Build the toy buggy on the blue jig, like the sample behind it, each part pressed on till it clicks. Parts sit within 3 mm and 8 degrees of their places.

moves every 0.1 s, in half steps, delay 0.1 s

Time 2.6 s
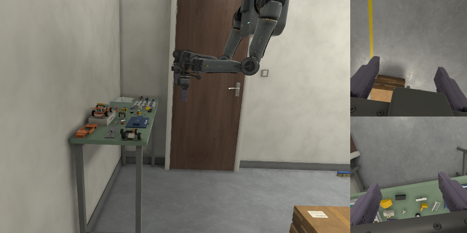C514 R506550725500600500502500400094e592505699 L517564601500600500498500600094e603507574

hold
B500500502
B500500507
B501500514
B502499521
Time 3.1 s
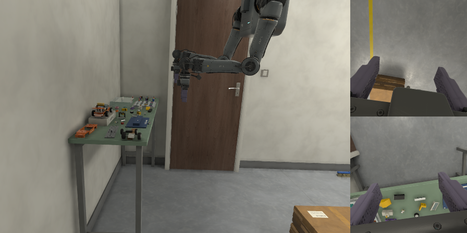C514 R504550722500600500505500400094e590505698 L517564598500600500495500600094e604507573

B502499528
B502499535
B503499541
B504499547
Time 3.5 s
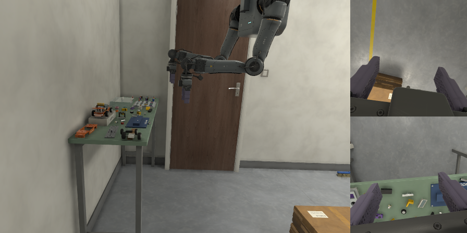C514 R494550709500600500515500401094e582505694 L520564587500600500485500599094e609507572

B504499553
B504499558
B504499563
B504498567
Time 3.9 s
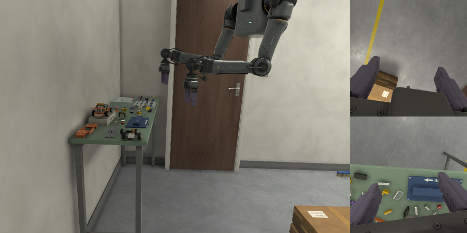C514 R480550684500600500532500405094e570505686 L528564569500600500468500595094e618507569

B505498571
B506498574
B506499577
B505499579
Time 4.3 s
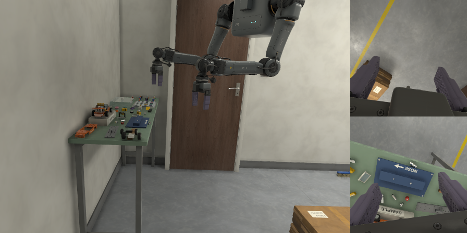C514 R469549649500600500553500415094e556505671 L542564548500600500447500585094e630507569

B505498581
B506498582
B506498582
B506498581
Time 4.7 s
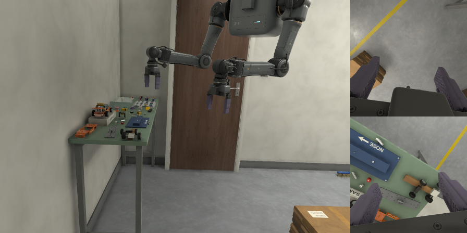C514 R467549609500600500573500431094e546505652 L563564529500600500427500569094e643507572

B506498581
B505499579
B505499577
B505499574
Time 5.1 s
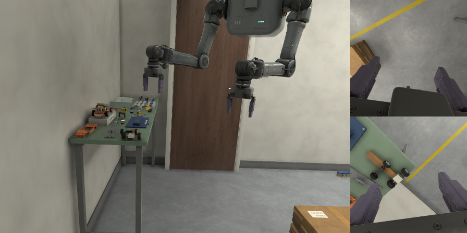C514 R475550570500600500587500451094e540505632 L587564517500600500413500549094e654507578

B505498572
B505498568
B505498563
B504499558
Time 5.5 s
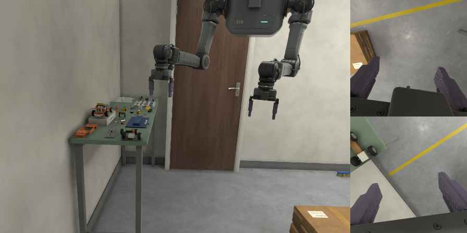C514 R489550539500600500596500471094e540505613 L610564511500600500404500529094e662507585

B503499553
B503499548
B503499542
B503499536
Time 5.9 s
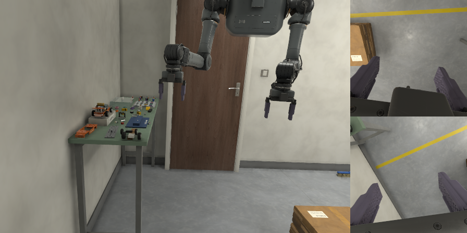C514 R503550520500600500599500486094e542505601 L627564510500600500401500514094e667507591

B502499529
B502499522
B501500515
B500500508
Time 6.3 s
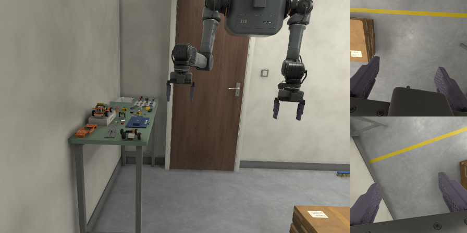C514 R510549511500600500600500493094e544505595 L635564510500600500400500507094e669507594

hold
hold
hold
hold
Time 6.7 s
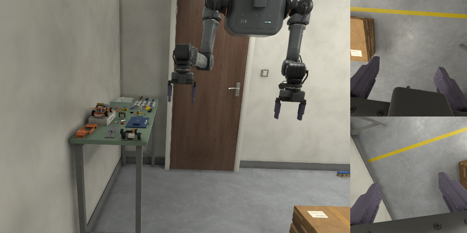C514 R511550511500600500600500493094e544505594 L635564511500600500400500507094e670507595

hold
R494498498498502500500
R482492495496508502500
R461484488490518504500
R437474483484526507500
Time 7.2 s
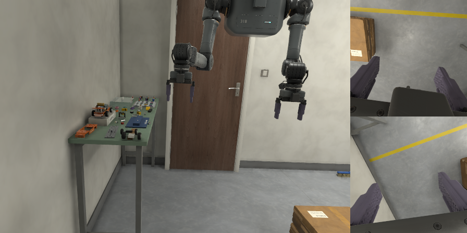C514 R506548509498600496599501486094e542505594 L635564511500600500400500507094e670507595

R413464480478536509500
R393450477473544511500
R379432476467552512500
R369412476461560512500
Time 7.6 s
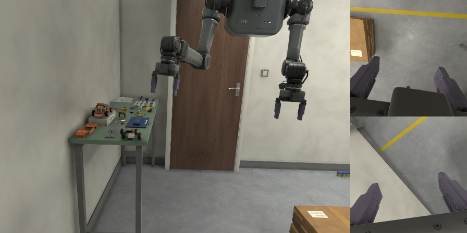C514 R483537505486597478589502454094e537503592 L635564511500600500400500507094e670507595

R361396481452566510500
R357380493446570509500e480484469
R352368511442576507500e480480465
R346358537438584507500e478478465
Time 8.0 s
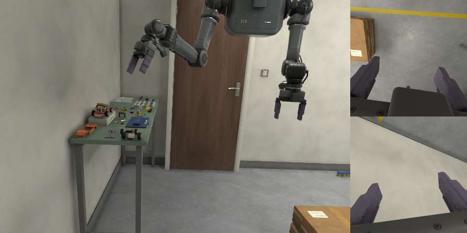C514 R451510504462581456553480417094e531499586 L635564511500600500400500507094e670507595

R339356574434590505500e478474463
R343360614430596503500e478472463
R353370655428604501500e474468459
R369382684430606501500e470458451
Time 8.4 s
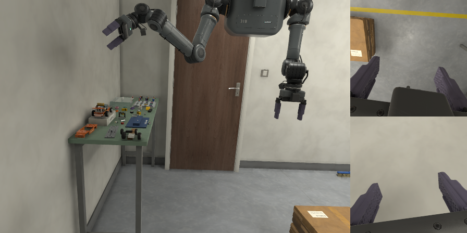C514 R417480528427557461491436424094e526493577 L635564511500600500400500507094e670507595

R393400683440596505500e467446443
R420422666456582504500e465436442
R441446645468568500500e463428442
R452458622478554497500e463420446
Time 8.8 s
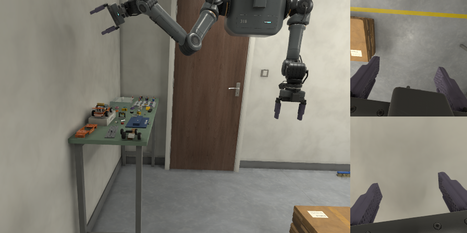C514 R398462566411546495457414471094e518479564 L635564511500600500400500507094e670507595

R461468604488544495500e464414452
R471478596492540490500e464410458
R480492589491536486500e462408466
R490506583491534482500e465408474
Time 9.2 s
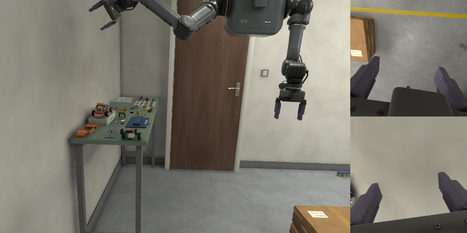C514 R392457588417553517446416494094e510459555 L635564511500600500400500507094e670507595

R500520576491532476500e465404482
R509530566491528472500e465404490
R517538553491522470500e468408498
R518544543492516468500e468410506
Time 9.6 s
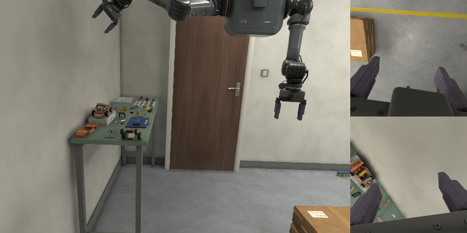C514 R394464603434570529431429513094e502439553 L635564511500600500400500507094e670507595

R516546537494510466500e463412518
R513546529496504464500e459416528
R515546519496498464500e462428534
R516544507494492466500e466434538
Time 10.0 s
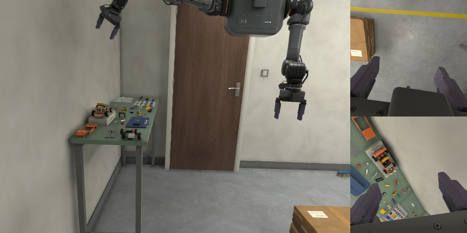C514 R397474609456585528415450518094e494420559 L635564511500600500400500507094e670507595

R518542499492490468500e470440539
R520538491493488470500e472448541
R519534483493486472500e474452543
R519530479491484474500e476458543
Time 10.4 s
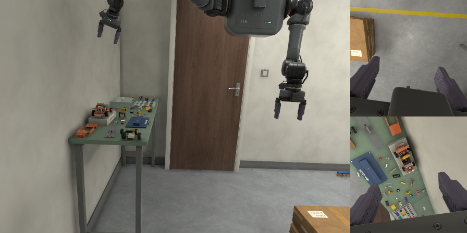C514 R401483608475595519405473512094e487408568 L635564511500600500400500507094e670507595

R519524477489484477500e476464545
R517520475489484479500e480472541
R515516473489484482500e482476539
R513512475491486484500e486480535
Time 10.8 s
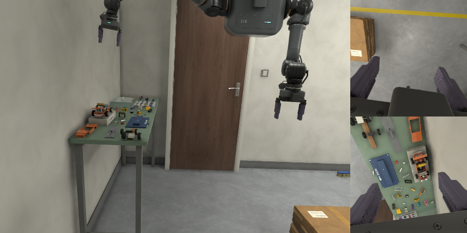C514 R405488602489599509401489501094e483402577 L635564511500600500400500507094e670507595

R511510475491486486500e487486531
R509508480491488488500e489490527
R507504482494490492500e491490522
R505502486494492494500e495492516
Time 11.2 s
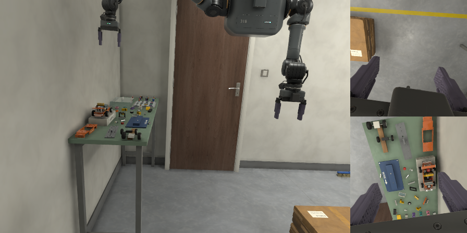C514 R407489597497600503400498492094e481399583 L635564511500600500400500507094e670507595

R505502488496494494500e495496514
R504502494498496496500
hold
hold
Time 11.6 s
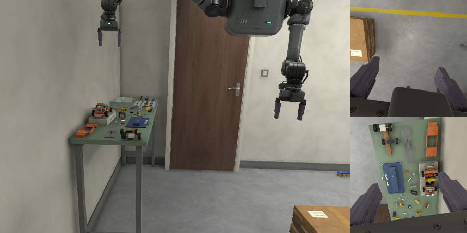C514 R408490596500600500401500489094e480398585 L635564511500600500400500507094e670507595

R500500498
R500502498 L500504500
R500508500e500508502 L500508500e500508500
R500516502e500516502 L500514500e500516500
R500522500e500522502 L500520500e500522500
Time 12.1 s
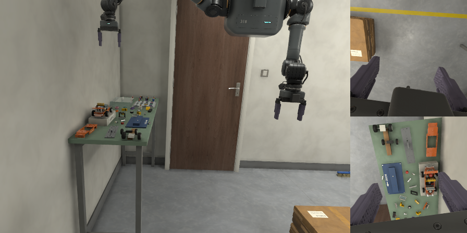C514 R408491595500600500401500489094e480400585 L635565511500600500400500507094e670509595

R500526500e500526500 L500528500e500528500
R500534500e500534500 L500534500e500534500
R500540500e500538500 L500538500e500538500
R500544500e500542500 L500544500e500540500
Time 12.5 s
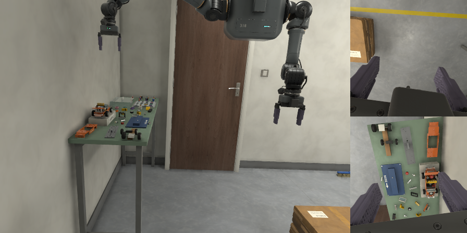C514 R408498595500600500401500489094e480408585 L635572511500600500400500507094e670516595

R500548500e498546500 L500550500e500540500
R500546500e498544500 L500546500e500540500
R500542500e500540500 L500542500e500540500
R500538500e500540500 L500538500e500540500
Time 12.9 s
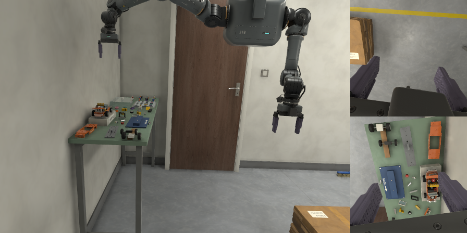C514 R408508595500600500401500489094e480417585 L635582511500600500400500507094e670525594

R500538500e500540500 L500538500e500540500
R500538500e500540500 L500538500e500540500
R500540500e500540500 L500540500e500540500
R500542500e500540500 L500542500e500540500
